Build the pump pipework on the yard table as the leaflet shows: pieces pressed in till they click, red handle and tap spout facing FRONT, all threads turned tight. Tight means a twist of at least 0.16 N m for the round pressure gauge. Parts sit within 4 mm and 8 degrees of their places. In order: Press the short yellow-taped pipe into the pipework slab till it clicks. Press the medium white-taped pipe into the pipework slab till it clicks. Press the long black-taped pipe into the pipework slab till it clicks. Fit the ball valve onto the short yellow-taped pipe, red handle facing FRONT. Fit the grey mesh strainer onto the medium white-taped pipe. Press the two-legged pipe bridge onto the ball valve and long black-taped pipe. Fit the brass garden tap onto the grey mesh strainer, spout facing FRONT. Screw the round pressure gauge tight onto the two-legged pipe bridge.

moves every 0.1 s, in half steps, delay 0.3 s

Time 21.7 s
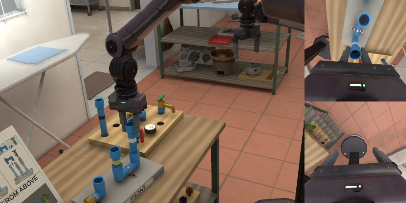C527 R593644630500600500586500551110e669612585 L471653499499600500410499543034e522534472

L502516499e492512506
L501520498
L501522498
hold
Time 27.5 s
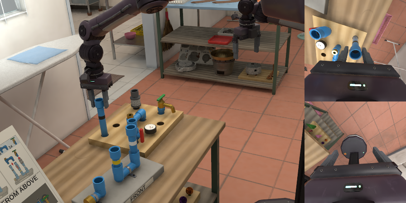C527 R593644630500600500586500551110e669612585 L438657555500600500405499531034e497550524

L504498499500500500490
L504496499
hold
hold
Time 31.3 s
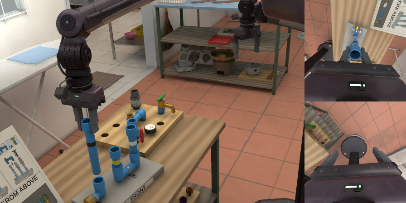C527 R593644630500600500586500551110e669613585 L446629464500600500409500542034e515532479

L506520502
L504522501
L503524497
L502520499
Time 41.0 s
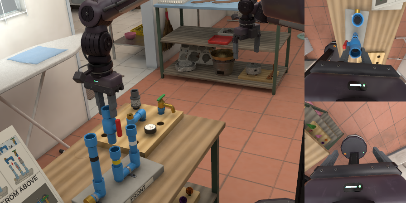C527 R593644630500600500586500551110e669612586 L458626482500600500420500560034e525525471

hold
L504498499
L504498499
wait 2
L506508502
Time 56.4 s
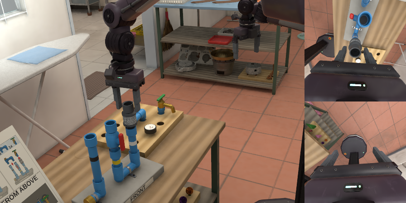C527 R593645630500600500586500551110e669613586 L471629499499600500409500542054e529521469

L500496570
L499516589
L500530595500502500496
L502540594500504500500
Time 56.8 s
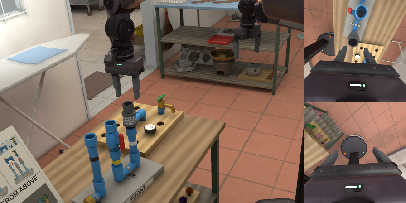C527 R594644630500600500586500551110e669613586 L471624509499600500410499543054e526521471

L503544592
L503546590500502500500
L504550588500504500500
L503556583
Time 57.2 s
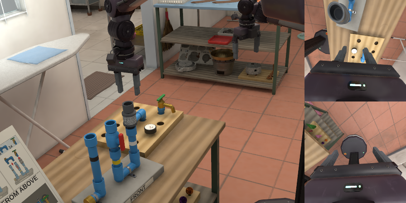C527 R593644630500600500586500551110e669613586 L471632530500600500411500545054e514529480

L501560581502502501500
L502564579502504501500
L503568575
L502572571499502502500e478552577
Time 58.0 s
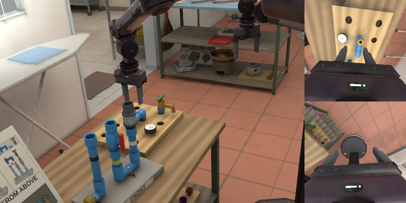C527 R593644630500600500586500551110e669612586 L470661565500600500413501548050e499550511

L501534511
L501514502
L505502497499500502500
hold
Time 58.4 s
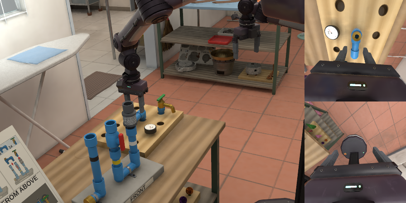C527 R593644630500600500586500551110e669612586 L470674572501600500413500549050e499558520

hold
L502510501
L502522499
L504530499
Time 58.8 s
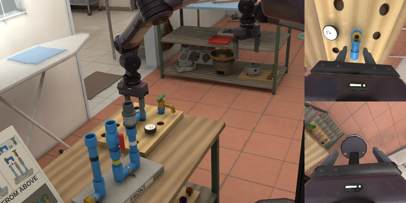C527 R593644630500600500586500551110e669612586 L470674571500600500413500549050e499558520

L504532499
L504532499
L502526499500500500460
L502516499500500500460
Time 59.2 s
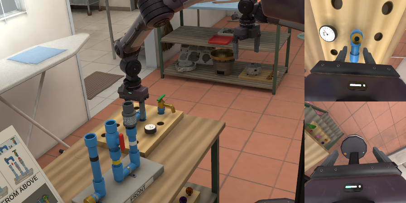C527 R593644630500600500586500551110e669612586 L470681572500600500413500549050e500562524

L502506499500500500460
L504502499500500500460
L502500499499500502471
hold
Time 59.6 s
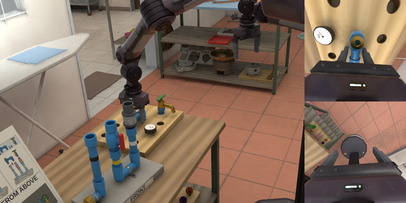C527 R593644630500600500586500551110e669612586 L470685571500600500413500549029e501565526

L502498499500500500500
hold
hold
hold
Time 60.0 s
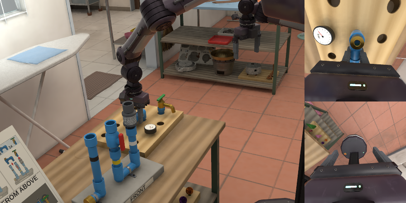C527 R593645630500600500586500551110e669612586 L470685571500600500413500549025e501565526

L502480499
L501460496
L495446486
L491438471
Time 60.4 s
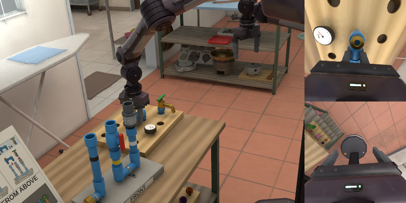C527 R593645630500600500586500551110e669613586 L470684571500600500413500549025e501564525

L482432450
L475432431500502500500
L474432421
L475432421500504500500
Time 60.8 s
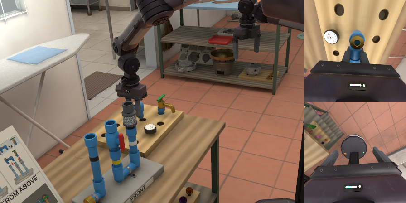C527 R593644630500600500586500551110e669612586 L467671565500600500413500549025e499556515

L477434422500504500500
L480434420500504500500
L481436416500504500500
L483436415500504500500
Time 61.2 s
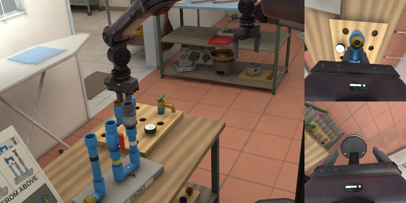C527 R593644630500600500586500551110e669612586 L461657548500600500414500551025e502545501

L483436415500504500500
L483438415500504500500
L486438413500504500500e526474464
L488438412500504500500e528478466
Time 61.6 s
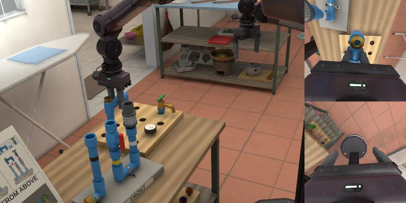C527 R593644630500600500586500551110e669612586 L457643529499600500416499554025e507535489

L490440413500504500500e530478466
L493442411
L495442410500502500500
L496444408500504500500
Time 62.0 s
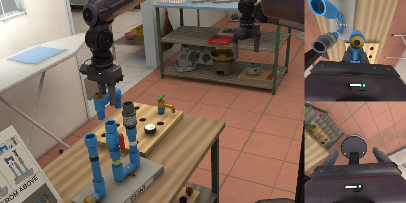C527 R593645630500600500586500551110e669613586 L454630510500600500418500557025e515529480

L498448406500504500500
L498456406
L502470416498502499500
L504484429
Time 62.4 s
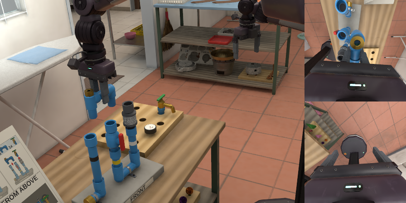C527 R593644630500600500586500551110e669612586 L452618490500600501419499559025e521523475

L504502453
L505514474
L505512491
hold
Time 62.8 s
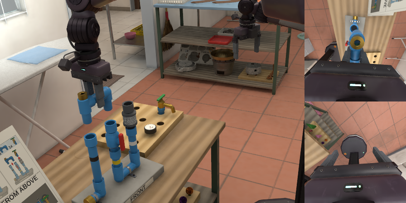C527 R593644630500600500586500551110e669612586 L452615475500600500420500560025e523520474

hold
L504498499
L504500499
L504508499
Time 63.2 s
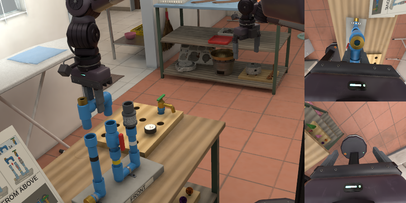C527 R593644630500600500586500551110e669612586 L452617474500600500420500560025e523521474

L504518499
L504522501
L504522501
L504520501
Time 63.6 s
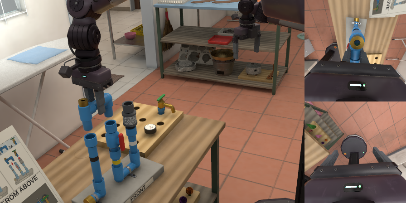C527 R593644630500600500586500551110e669612586 L452619474500600500420500560025e522521474

L504520499
L502520499
L502522499
L502522499
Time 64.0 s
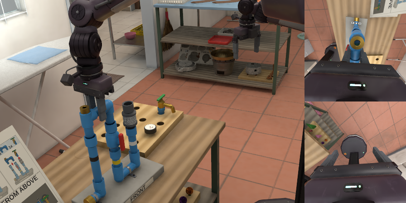C527 R593644630500600500586500551110e669612586 L452625474500600500420500560025e521523475

L504520499
L504516501
L502516501500500500500
L502520499
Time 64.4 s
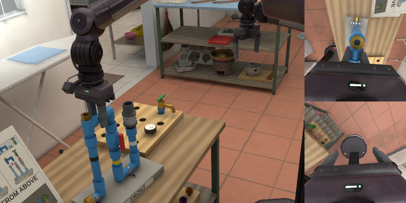C527 R593644630500600500586500551110e669612586 L452630474500600500420500559025e520525476

L502524499
L502524501
hold
hold
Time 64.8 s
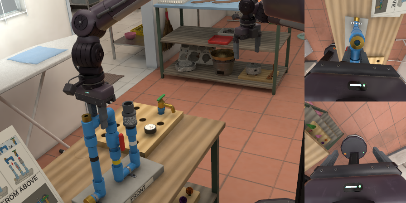C527 R594645630500600500586500551110e669612586 L453630474500600500419500559025e519526476

L502514499
L502504499e501506498
L502498499e503508495
L502492499e503502497
Le497498503
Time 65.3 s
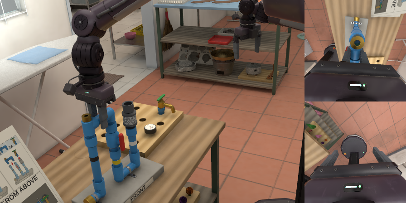C527 R594645630500600500586500551110e669613586 L452630474500600500420500559025e519526476

hold
hold
hold
L504494499498500499520
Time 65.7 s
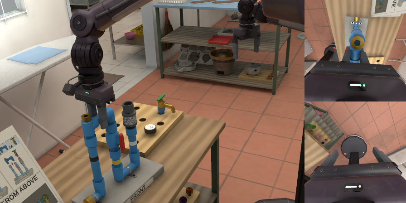C527 R593644630500600500586500551110e669613586 L452630474500600500419500559025e520526475

L504496499
hold
hold
hold
L502500499
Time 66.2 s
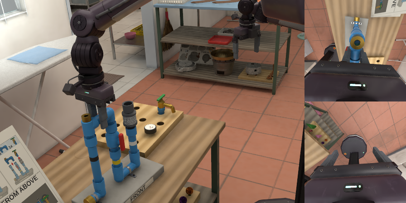C527 R593644630500600500586500551110e669613586 L452630474500600500419500559038e520526475

hold
hold
hold
hold
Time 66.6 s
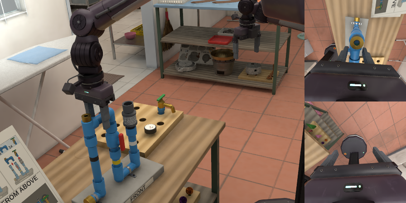C527 R593644630500600500586500551110e669613586 L452630474501600499419501559045e519526476

hold
L504498501
hold
L504498499
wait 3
L504480501
L504460501
L507442504
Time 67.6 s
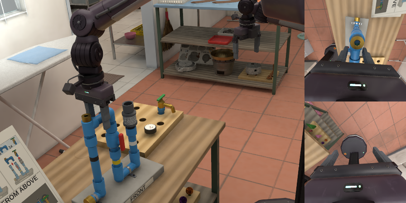C527 R593644630500600500586500551110e669613586 L453630474501600499419501559045e520526476

L509436513
L517446536
L527466561
L532488581502498501500
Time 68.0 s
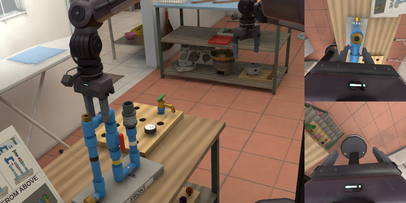C527 R593644630500600500586500551110e669613586 L453620475501600499419501559045e523521474

L536506590
L539518595500498500500e497518497
L539522595500496500503
L539526593
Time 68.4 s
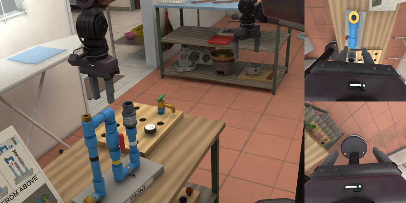C527 R593644630500600500586500551110e669613586 L458615489500600500419501559045e526520472

L538530591502498501500
L538534591502496501500
L538534591
L538536591500496500500
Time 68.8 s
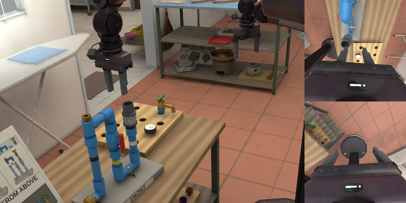C527 R593644630500600500586500551110e669613586 L466621510500600499418501557048e523524473

L538538589
L537538588502498501500
L537538588502496501500
L537540588
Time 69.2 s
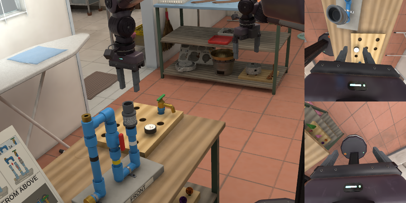C527 R593644630500600500586500551110e669613586 L474629530500600499416500554048e515529480

L537540588500498500500
L535540586500496500500
L535542586
L537544586502498501500
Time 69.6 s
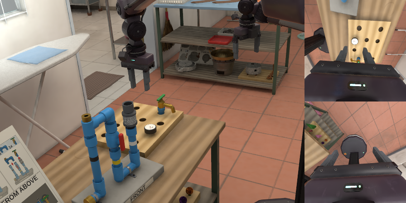C527 R593644630500600500586500551110e669613586 L481638550500600500415500553048e506537491

L535544586501498502500
L536546584499496502500e481540580
L536548582
L531548579
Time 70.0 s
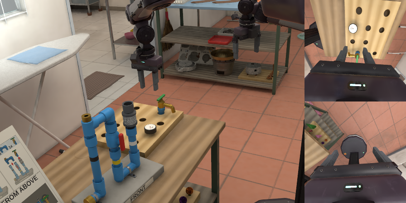C527 R593644630500600500586500551110e669613586 L488648569500600500414500551048e500547507

L528548565
L520536542502500501500
L511526522
L505512505
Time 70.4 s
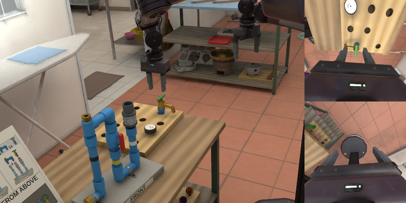C527 R593645630500600500586500551110e669613586 L495659587500600500413500549048e498556524

L504502501
hold
hold
hold
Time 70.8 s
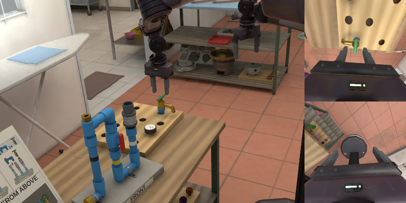C527 R593644630500600500586500551110e669613586 L496665592500600500413500549048e499558527

hold
hold
L501496498
hold
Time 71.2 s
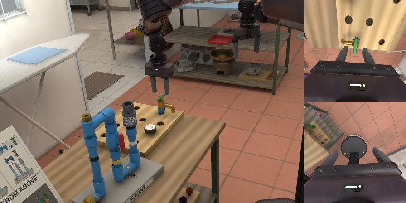C527 R593645630500600500586500551110e669613586 L496665592500600500413500549048e499558527

hold
hold
L499508502
L495516503
L498522501
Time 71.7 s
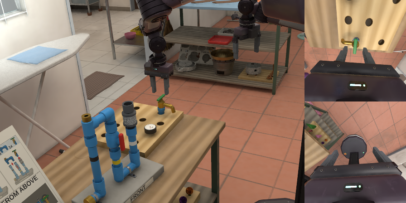C527 R593644630500600500586500551110e669613586 L496664592500600500413500549048e499558527

L500522500
L504516499
L504510499500500500460
L502506499500500500460
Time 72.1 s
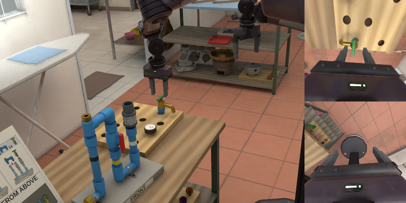C527 R593644630500600500586500551110e669613586 L495668593500600500413500549048e499561529

L502504501500500500460
hold
L502498499500500500460
hold
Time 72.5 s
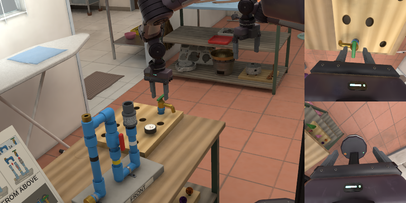C527 R593644630500600500586500551110e669613586 L495671593500600500413500549047e500562530

hold
hold
hold
hold
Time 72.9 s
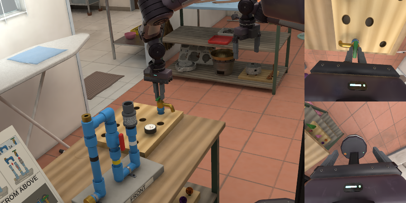C527 R593644630500600500586500551110e669613586 L495671593500600500413500549012e500561530

hold
L502482499
L503462497
L499444489
L497438472
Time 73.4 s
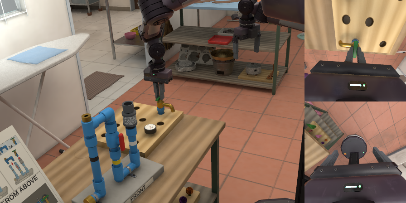C527 R593645630500600500586500551110e669613586 L495670593500600500413500549012e499561529

L490440446
L483444423500502500500
L480446412
L480444412500504500500
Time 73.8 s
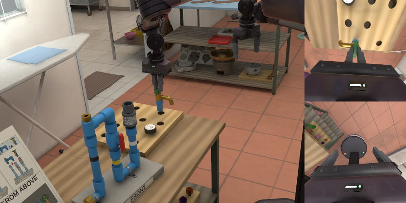C527 R593645630500600500586500551110e669613586 L493658586500600500413500549012e498554520

L480440412
L481438414500504500500
L481436416498504499500
L481434416498504499500
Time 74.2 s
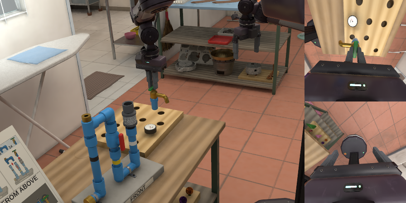C527 R593644630500600500586500551110e669613586 L488645567500600501414499551012e501544502

L481434416500504500500
L481432416500504500500e545468440
L482432419500504500500e548472444
L484432419500504500500e550458451
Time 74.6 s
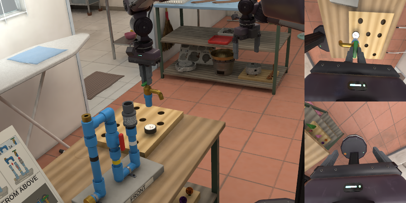C527 R593645630500600500586500551110e669613586 L484631549500600500416500554012e510533486

L483432417498504499500e546440467
L482430419500504500500e547428477
L482432421500504500500e547424486
L480432418e547426494
